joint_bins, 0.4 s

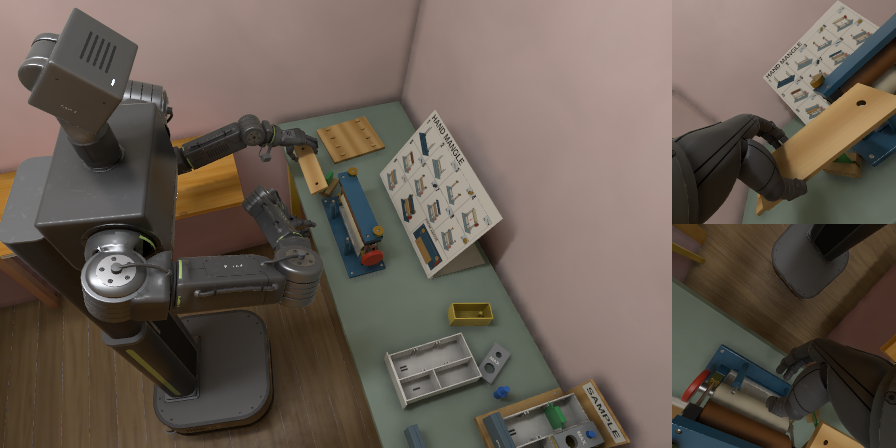R joints 71 -2 -115 99 36 -74 -63, 410 105 1005, 90 11 -42, -43 9 -90, 30, tips 13 18 104, 20 61 105, 5 61 105, -8 34 55, -18 33 50. L joints -20 13 23 117 27 -45 -8, 430 383 1002, 34 5 -94, -93 -13 -35, 50, tips 14 -8 104, 20 -71 105, 5 -71 105, -8 -37 47, -18 -35 43. Torso joints 928. Base. Camera 353 -565 2050, 11 54 -83, 99 -14 3

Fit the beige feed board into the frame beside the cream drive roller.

106 129 120 124 66 132 102 95 128 128 128 128 128 128 128 128 128 128 128 128 128 128 128 152 130 82 134 81 63 175 112 128 128 128 128 128 128 128 128 128 128 128 128 128 128 128 128 128 128 128
